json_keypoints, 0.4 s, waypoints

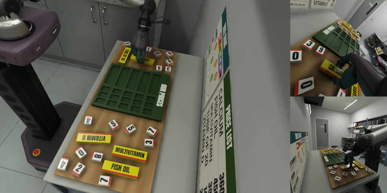R 508 216 32, 0 0 -100, -2 -100 0, 31, tips 15 24 124, 24 69 126, 7 70 125, -10 40 63, -21 39 57. Base. Camera 642 -515 682, -8 61 -79, 97 22 7
{"arm": {"points": [508.2, 215.4, 151.7, 508.9, 241.4, 31.8, 507.9, 190.4, 31.6], "thumb": [15.3, 23.5, 124.1], "index": [23.8, 69.4, 125.5], "middle": [6.7, 69.6, 125.1], "ring": [-9.8, 40.2, 63.5], "little": [-20.9, 39.5, 57.0]}, "base": [0.0, 0.0, 0.000]}

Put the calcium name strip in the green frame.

{"arm": {"points": [507.6, 204.0, 189.4, 505.5, 222.4, 69.5, 509.6, 186.2, 69.4], "thumb": [17.2, 42.1, 119.2], "index": [22.7, 57.9, 122.6], "middle": [5.6, 59.1, 122.1], "ring": [-9.8, 40.2, 59.9], "little": [-20.9, 39.5, 55.0]}, "base": [-0.4, -1.0, -0.001]}
